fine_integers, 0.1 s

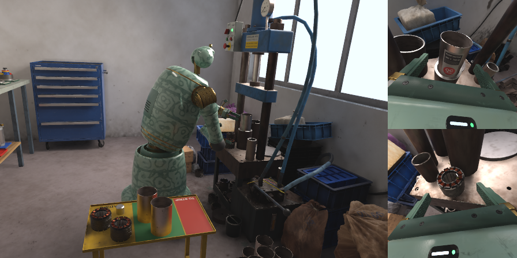R 533 122 517, 84 20 -50, 24 -97 1, 110. L 642 142 687, 78 -57 -28, -59 -81 -1, 110. Base. Camera -397 -1532 1141, 36 89 -28, 93 -36 5
53258,12162,51654,-26036,-3206,-15078,10961,64178,14240,68682,21435,-7081,16093,11000,0,0,0

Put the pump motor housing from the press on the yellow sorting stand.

54936,12714,50739,-26033,-3203,-15075,11000,65580,13077,68155,21408,-6984,16134,11000,3,9,3
